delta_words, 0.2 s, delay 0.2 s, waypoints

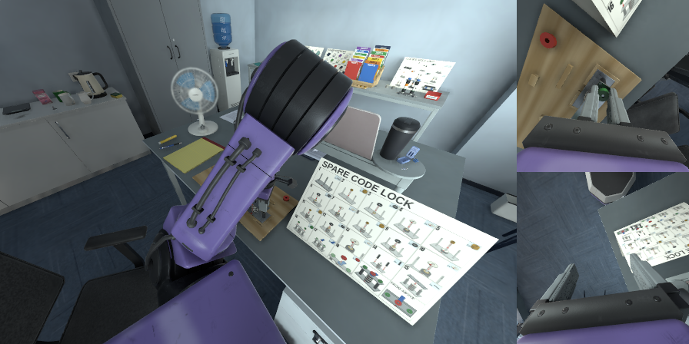R 433 166 9, 0 100 0, -56 0 83, 94. L 22 537 412, 0 100 0, -33 0 -94, 19. Base. Head 56 42. Camera 627, 0 67 74, 100 0 0

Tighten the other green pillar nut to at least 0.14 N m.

R left 1 away 1 L up 1 cw 53 close 19 B500500499 E498500
